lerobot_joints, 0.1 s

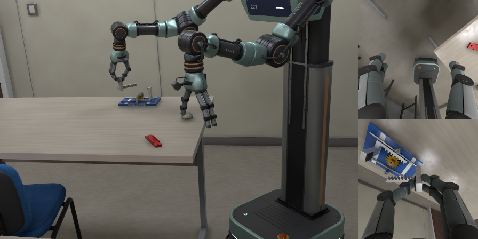R joints 21 46 66 30 -91 -15, 478 -628 893, -1 -21 -98, 100 -5 0, 9, tips 0 -14 145, 12 13 146, -12 12 147. L joints 38 -10 70 -8 -108 94, 598 156 925, 0 0 -100, 0 -100 0, 126, tips 0 75 145, 12 -74 147, -12 -74 147. Torso joints 772. Base. Camera 1330 1186 1366, -51 -79 -33, -83 56 -6
{"right_j1.pos": 21.5, "right_j2.pos": 45.6, "right_j3.pos": 66.3, "right_j4.pos": 29.9, "right_j5.pos": -91.0, "right_j6.pos": -14.5, "right_grip.pos": 7, "right_thumb_x.pos": 0.0, "right_thumb_y.pos": -13.8, "right_thumb_z.pos": 145.3, "right_index_x.pos": 11.5, "right_index_y.pos": 12.9, "right_index_z.pos": 146.4, "right_middle_x.pos": -11.5, "right_middle_y.pos": 12.2, "right_middle_z.pos": 146.6, "left_j1.pos": 37.8, "left_j2.pos": -10.1, "left_j3.pos": 70.1, "left_j4.pos": -8.4, "left_j5.pos": -108.2, "left_j6.pos": 93.7, "left_grip.pos": 100, "left_thumb_x.pos": 0.0, "left_thumb_y.pos": 75.1, "left_thumb_z.pos": 145.5, "left_index_x.pos": 11.5, "left_index_y.pos": -74.0, "left_index_z.pos": 146.6, "left_middle_x.pos": -11.5, "left_middle_y.pos": -74.0, "left_middle_z.pos": 146.6, "t1.pos": 771.9, "forward.pos": 0.0, "left.pos": 0.0, "turn_left.pos": 0.0}

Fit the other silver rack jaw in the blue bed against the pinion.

{"right_j1.pos": 20.8, "right_j2.pos": 46.5, "right_j3.pos": 63.5, "right_j4.pos": 30.3, "right_j5.pos": -91.5, "right_j6.pos": 1.1, "right_grip.pos": 0, "right_thumb_x.pos": 0.0, "right_thumb_y.pos": 5.4, "right_thumb_z.pos": 136.3, "right_index_x.pos": 11.5, "right_index_y.pos": -0.2, "right_index_z.pos": 140.9, "right_middle_x.pos": -11.5, "right_middle_y.pos": -1.8, "right_middle_z.pos": 140.5, "left_j1.pos": 37.8, "left_j2.pos": -10.1, "left_j3.pos": 70.2, "left_j4.pos": -8.4, "left_j5.pos": -108.2, "left_j6.pos": 93.7, "left_grip.pos": 100, "left_thumb_x.pos": 0.0, "left_thumb_y.pos": 75.2, "left_thumb_z.pos": 145.4, "left_index_x.pos": 11.5, "left_index_y.pos": -74.1, "left_index_z.pos": 146.5, "left_middle_x.pos": -11.5, "left_middle_y.pos": -74.1, "left_middle_z.pos": 146.5, "t1.pos": 772.0, "forward.pos": 0.1, "left.pos": 0.2, "turn_left.pos": 0.0}
